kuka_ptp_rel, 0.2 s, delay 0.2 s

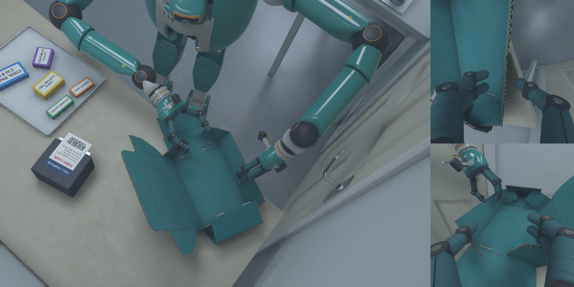R joints 67 29 -71 97 7 -17 143, 483 186 941, 40 89 -22, 92 -40 7, 80, tips 0 -49 145, 12 48 147, -12 48 147. L joints 90 88 -99 94 117 -42 -33, 520 376 911, 31 -31 -90, -64 63 -44, 42, tips 0 30 145, 12 -29 147, -12 -29 147. Torso joints 474. Base. Camera 992 248 1963, -45 0 -89, -34 93 17

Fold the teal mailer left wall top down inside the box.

R: PTP_REL {A1 0.01, A2 0.01, A3 -0.01, A4 -0.07, A5 0.02, A6 0.09, A7 0.01}
R: GRIP(79.2)
R: SET_middle({middle_x 0.0, middle_y 0.3, middle_z -1.1})
L: PTP_REL {A1 0.01, A2 -0.08, A3 -0.01, A4 -0.08, A5 0.00, A6 -0.02, A7 0.01}
L: GRIP(41.8)
